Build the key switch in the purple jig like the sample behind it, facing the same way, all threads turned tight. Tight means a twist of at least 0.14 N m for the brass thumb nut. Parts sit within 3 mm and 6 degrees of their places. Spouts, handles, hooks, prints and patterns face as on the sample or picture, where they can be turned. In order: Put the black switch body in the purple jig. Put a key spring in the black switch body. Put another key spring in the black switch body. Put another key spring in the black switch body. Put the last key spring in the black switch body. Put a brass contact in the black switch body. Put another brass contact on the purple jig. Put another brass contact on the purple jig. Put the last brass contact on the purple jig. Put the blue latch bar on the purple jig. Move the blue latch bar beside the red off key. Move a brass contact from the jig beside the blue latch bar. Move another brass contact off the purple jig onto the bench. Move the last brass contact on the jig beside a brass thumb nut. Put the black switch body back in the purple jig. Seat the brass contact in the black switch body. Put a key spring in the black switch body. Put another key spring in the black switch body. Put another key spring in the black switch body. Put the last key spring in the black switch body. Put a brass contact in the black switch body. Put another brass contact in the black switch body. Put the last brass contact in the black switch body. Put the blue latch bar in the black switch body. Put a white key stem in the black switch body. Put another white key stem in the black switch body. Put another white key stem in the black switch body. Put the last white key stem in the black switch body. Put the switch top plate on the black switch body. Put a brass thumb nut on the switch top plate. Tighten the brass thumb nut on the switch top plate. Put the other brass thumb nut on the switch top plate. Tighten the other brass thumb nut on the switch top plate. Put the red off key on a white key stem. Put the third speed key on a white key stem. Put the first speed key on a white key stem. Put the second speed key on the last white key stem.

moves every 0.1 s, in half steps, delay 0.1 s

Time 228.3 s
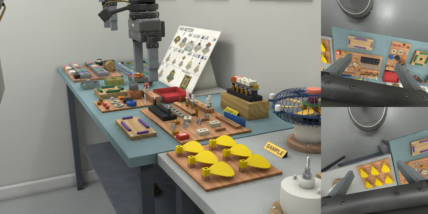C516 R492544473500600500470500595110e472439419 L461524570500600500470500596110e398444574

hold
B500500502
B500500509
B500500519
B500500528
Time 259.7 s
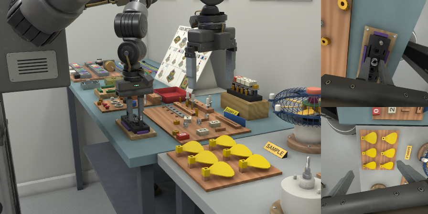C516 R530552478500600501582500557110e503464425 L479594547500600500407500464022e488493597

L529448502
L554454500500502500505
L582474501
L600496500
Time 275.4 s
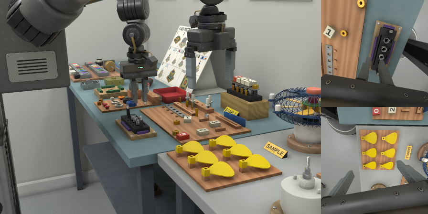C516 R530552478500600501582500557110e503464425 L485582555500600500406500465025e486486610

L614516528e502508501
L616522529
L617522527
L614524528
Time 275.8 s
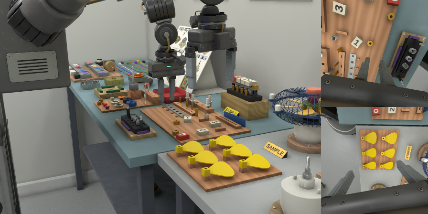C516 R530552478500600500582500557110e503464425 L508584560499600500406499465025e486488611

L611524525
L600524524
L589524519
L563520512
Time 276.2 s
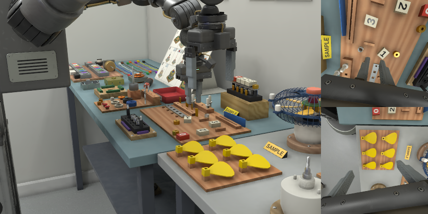C516 R530552478500600500582500557110e503464425 L530588566499600500407499465025e488493604

L536516506
L515508502
hold
hold
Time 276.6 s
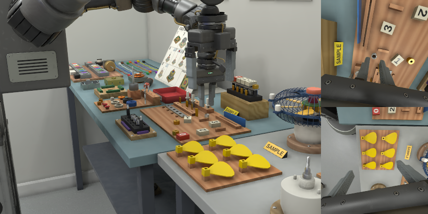C516 R531552478500600500582500557110e503464425 L539591567499600500406499465025e489498598

hold
hold
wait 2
L499502502
hold
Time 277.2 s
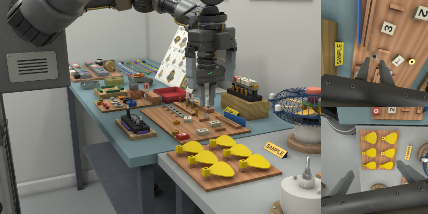C516 R530552478500600501582500557110e503464425 L539591567500600500406500465025e489498598

hold
hold
L500508500
L498518499
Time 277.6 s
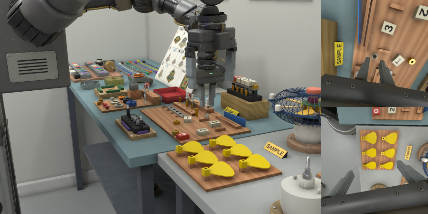C516 R530552478500600501582500557110e503464425 L539592568500600500406500465025e489498598

L498528499
L500534500
L500534500
L500530500
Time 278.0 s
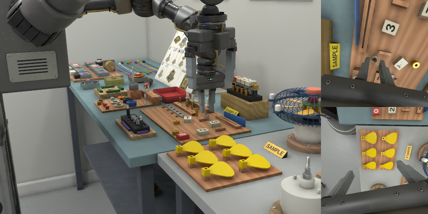C516 R530552478500600500582500557110e503464425 L539598568500600500406500465025e490502597

L500520500
L500512500
hold
hold
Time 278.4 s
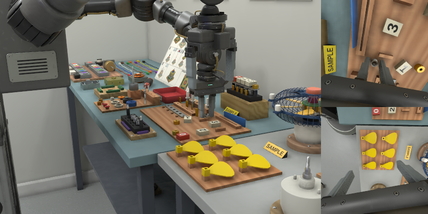C516 R530552478500600500582500557110e503464425 L539602567500600500406500465025e490505596

L500498500500500500475
hold
hold
L499500502
hold
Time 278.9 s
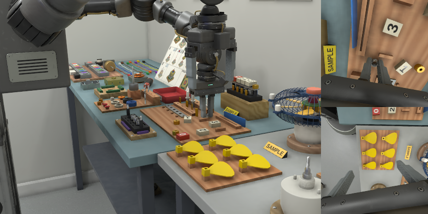C516 R530552478500600501582500557110e503464425 L539601567500600500406500465016e490505596

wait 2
L500494500
L500486500
L500464500
L497442501
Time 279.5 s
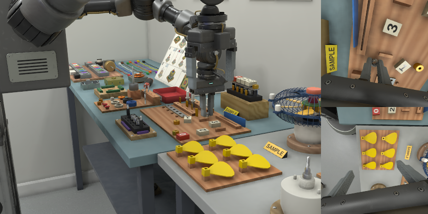C516 R530552478500600500582500557110e503464425 L539600567500600500406500465016e490504596

L488426497
L473424495
L443436493
L416454491
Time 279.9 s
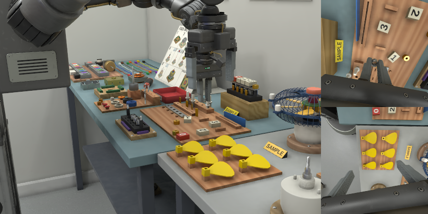C516 R530552478500600501582500557110e503464425 L535586567500600500406500465016e489494600

L392472488
L383482487
L376486485
L376488485
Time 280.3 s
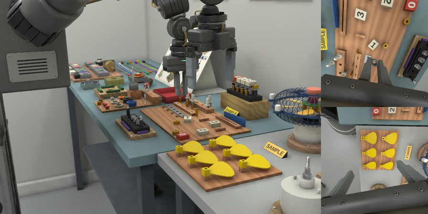C516 R530552478500600501582500557110e503464425 L514580565501600500406501465016e486486612

L376492485e491482518
L378494484
L383502485
L393512487
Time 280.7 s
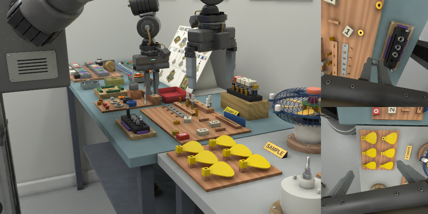C516 R530552478500600501582500557110e503464425 L490578562501600500406501465016e484483617

L415530490501498503500
L439544493
L469556497
L489560498
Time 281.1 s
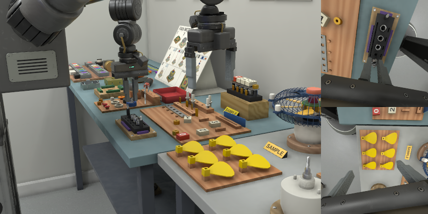C516 R530552478500600501582500557110e503464425 L475584560500600500407500464016e486487613

L498550499
L500534500
L499516502
hold
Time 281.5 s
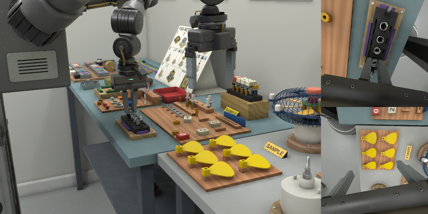C516 R531552478500600500582500557110e503464425 L474593560499600500407500464016e488496612

hold
L500500500
hold
L500502500
L500504500
L500508500
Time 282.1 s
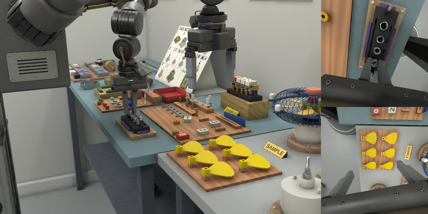C516 R530552478500600500582500557110e503464425 L474594560500600500407500464016e488497612

L500510500
L500510500
L500508500
hold
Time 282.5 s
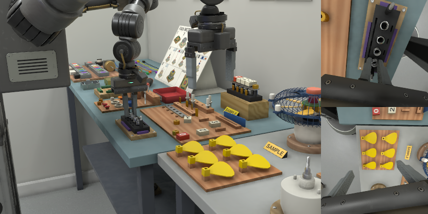C516 R530552478500600500582500557110e503464425 L474596560500600500407500464016e488498612

L500502500
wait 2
L500502500500500500510
L500502500500500500506
hold
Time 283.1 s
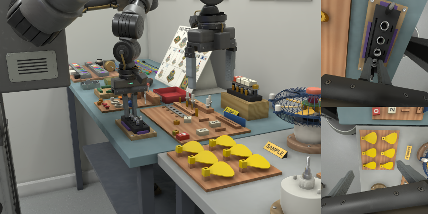C516 R530552478500600500582500557110e503464425 L474596560500600500407500464021e488499612

hold
hold
hold
hold
hold
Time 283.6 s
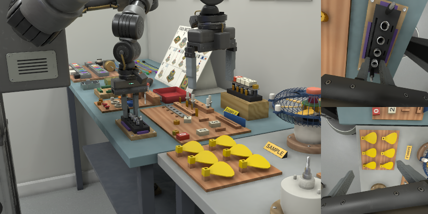C516 R530552478500600500582500557110e503464425 L474596560500600500407500464022e488499612

hold
L500494500
L500484500
L500462500
L502442501
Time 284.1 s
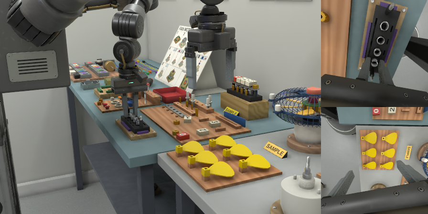C516 R530552478500600500582500557110e503464425 L474595560500600500407500464022e488498612

L512428507500490500500e483432516
L529428518500478500500e479430531
L557446533500458500500
L582468546500440500500
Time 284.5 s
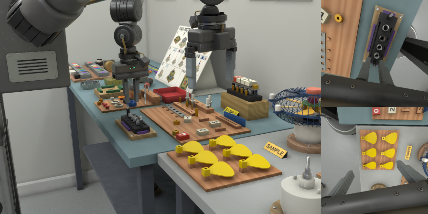C516 R530552478500600501582500557110e503464425 L477582561500600500409500458022e485486615

L598494555500426500500
L606508560500420500500
L608514561500420500500
L608516561501420498500
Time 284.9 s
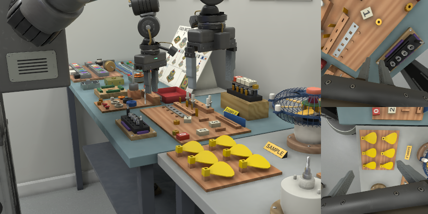C516 R530552478500600500582500557110e503464425 L495579571499600500438499421022e482485625

L605518559501422498500
L602522555501424498500
L589526550501434498500
L571530541501448498500
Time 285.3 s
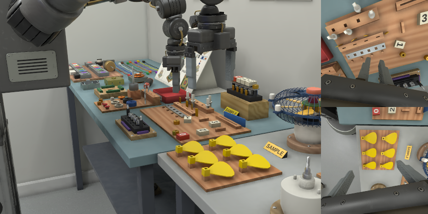C516 R530552478500600500582500557110e503464425 L516582583499600500489499401022e482491629

L544526524501466498500
L522522511501482498500
L508514502
hold
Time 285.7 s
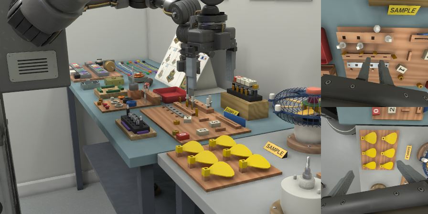C516 R531552478500600500582500557110e503464425 L527587589500600500516500401022e484497627

hold
hold
L500506500
L500516500
L500528500
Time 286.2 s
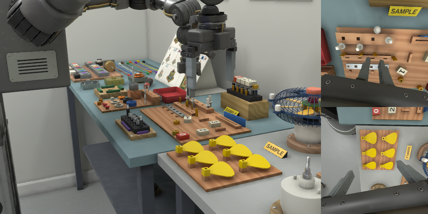C516 R530552478500600500582500557110e503464425 L527588589500600500516500401022e484498627

L500534500500498500500e504518493
L500536500
L500532500
L498522499
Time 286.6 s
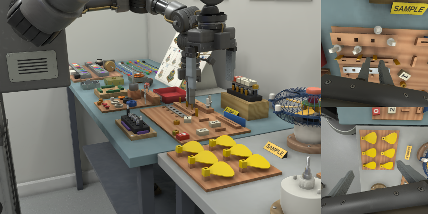C516 R530552478500600500582500557110e503464425 L527595589500600500517500401022e485501626

L499512497
hold
hold
hold
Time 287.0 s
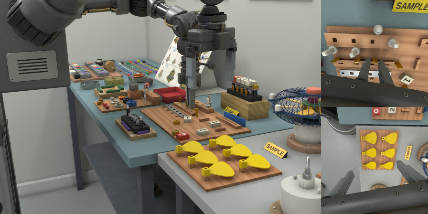C516 R530552478500600500582500557110e503464425 L527598589500600500517500401022e485503625

L499500502501500498478
hold
hold
L500498500
hold
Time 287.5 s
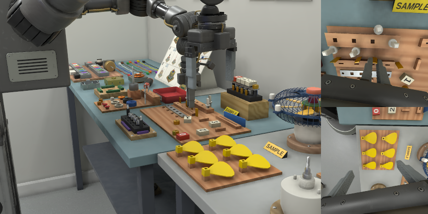C516 R530552478500600500582500557110e503464425 L527598589501600500517500401011e485503626

hold
L500500500
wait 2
L500494500
L498484499
L495460497
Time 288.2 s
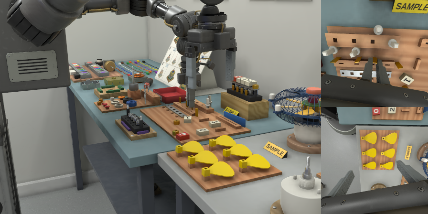C516 R530552478500600500582500557110e503464425 L527598589501600500517500401011e485503625

L487444490
L467438473499496502500
L445446452499494502500e492444498
L421462433500492500500e496452488
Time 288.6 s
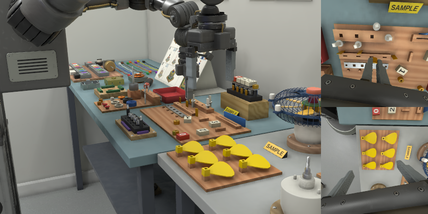C516 R530552478500600500582500557110e503464425 L524588586501600500518500402011e484497627

L404478420502490501500e502470478
L395490415499490502500e506486471
L394496412499490502500e510478450
L394498412499488502500e511482439
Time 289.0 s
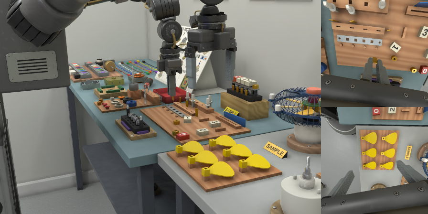C516 R530552478500600501582500557110e503464425 L507583572501600501524500403011e484490623

L396500413499488502500e514492431
L399504415499490502500
L407512422499490502500
L424526437500492500500
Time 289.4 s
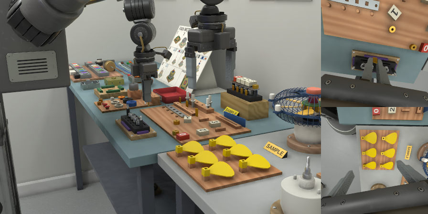C516 R530552478500600500582500557110e503464425 L486583555501600500531500405011e486487610

L447536456500494500500
L472536476
L489528491
L497516501
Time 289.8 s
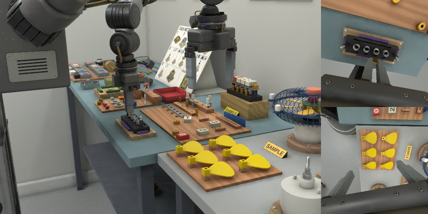C516 R530552478500600501582500557110e503464425 L474589545501600500536500407011e489493597

L499506502
hold
hold
hold
hold
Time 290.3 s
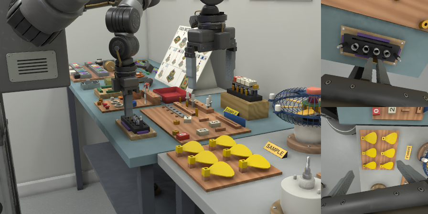C516 R530552478500600501582500557110e503464425 L474591545500600500536500407011e489495597

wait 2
L502502501
L502506501
L502508501
L500510500
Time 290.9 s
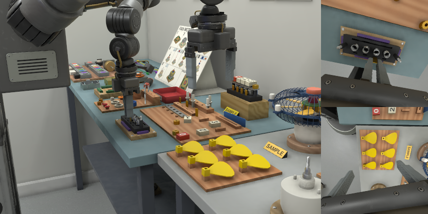C516 R530552478500600501582500557110e503464425 L474591545500600500536500407011e489496597

L499510502
L497508501
hold
hold
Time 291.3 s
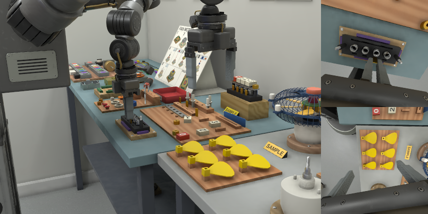C516 R530552478500600501582500557110e503464425 L474593545501600500536500407011e489497597

hold
L499502502
hold
L497502501
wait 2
L499502502
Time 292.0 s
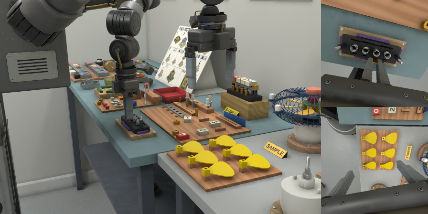C516 R530552478500600501582500557110e503464425 L474593545501600500536500407011e489497597

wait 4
L501504498
L503504495
L503506490
L506508487
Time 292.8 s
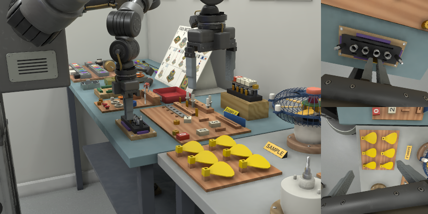C516 R530552478500600500582500557110e503464425 L474593545500600500536500407011e489498596

L506510483
L508510479
L508512475
L512514470
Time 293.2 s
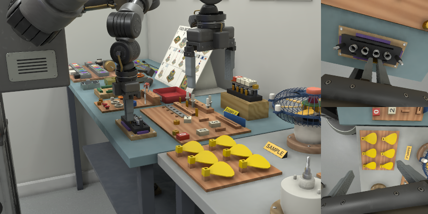C516 R530551479500600500582500557110e503464425 L474594544500600503536503407011e489498594

L512516465
R504504493 L514516462
L513514459
L514508454
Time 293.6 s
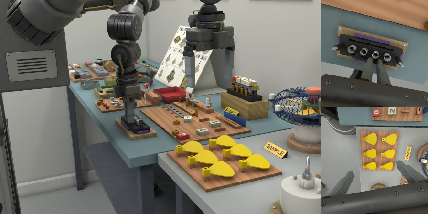C516 R530551479500600500582500558110e503464425 L475596544499600505536505407013e489499591

L512506453
hold
hold
L513502452484502495510
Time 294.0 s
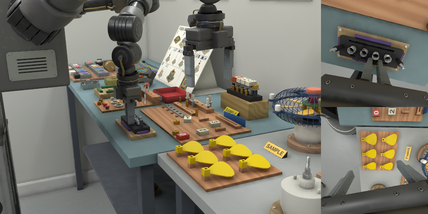C516 R530551479500600500582500558110e503464425 L475596544499600507536507407012e489500590

L513500452484502495505
hold
hold
hold
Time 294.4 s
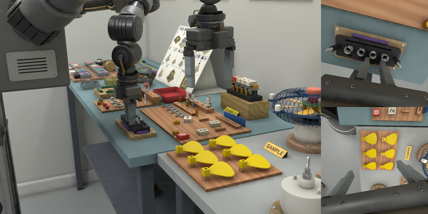C516 R530551479500600500582500557110e503464425 L475596543499600506535506407025e489499590

L510504464
R505504491
hold
L508502463489500495504
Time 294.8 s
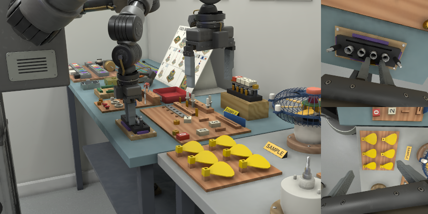C516 R530551479500600500582500557110e503464425 L475596543499600505536505407023e489499590

hold
L508504463488500497500
hold
hold
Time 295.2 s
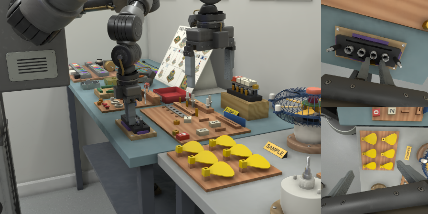C516 R530551479500600500582500557110e503464425 L475596543500600506536505407024e489499590

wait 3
L508502463
L508494463
L508486463
L509478466
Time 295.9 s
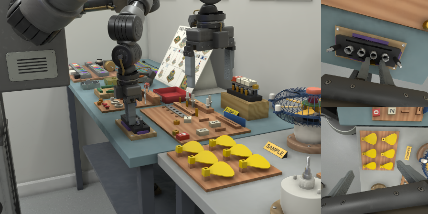C516 R530551479500600500582500557110e503464425 L475596543499600505536505407023e489499590

L509478466
L509486470
L508494475491502499490
hold
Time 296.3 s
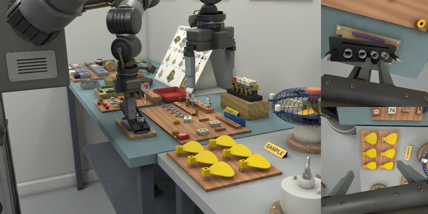C516 R530551478500600500582500557110e503464425 L475591541500600504536504407021e489496591

L508504479492500498481
hold
hold
L506510478
